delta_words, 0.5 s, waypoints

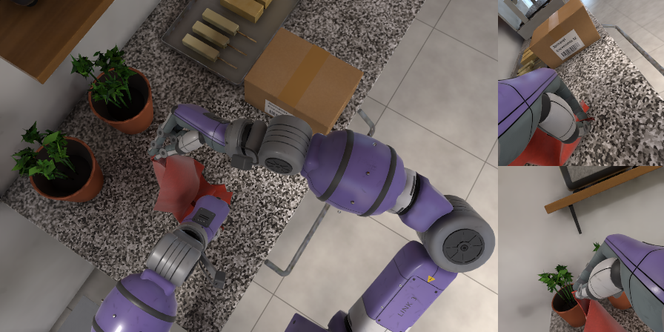R -155 698 232, -77 54 -34, -48 -14 86, 0, tips 9 42 125, 17 48 125, 6 45 63, -10 43 56. L -71 946 150, -1 100 0, -42 0 -91, 0, tips 16 -39 123, 17 -55 124, 7 -45 63, -10 -43 56. Camera 1023, 0 96 28, 100 0 0

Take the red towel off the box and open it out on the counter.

R right 144 away 48 tipaway 2 ccw 8 tipright 5t508517494i503485494m500500500r500499501 L left 71 up 83 near 65 tipaway 6 cw 21 tipleft 7t500494498i501506498m500500500r500500500
